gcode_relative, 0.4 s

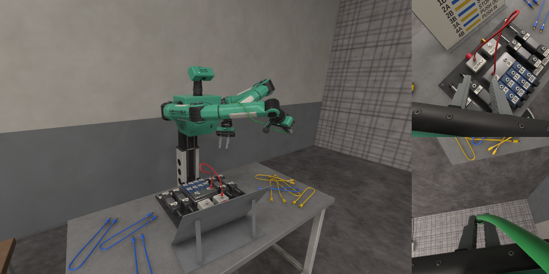R 767 135 448, 0 77 -64, -100 1 0, 12. L 504 -92 320, 34 -41 -85, -83 -55 -7, 32. Base. Camera 1347 -788 706, -79 53 -29, 56 83 1

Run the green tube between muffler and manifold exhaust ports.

T1 G91 G1 X0.3 Y0.5 Z-0.2 A0.0 B0.0 C0.0 S0.0
T2 G91 G1 X42.5 Y74.5 Z-27.0 A-4.4 B-6.7 C7.4 S32.0
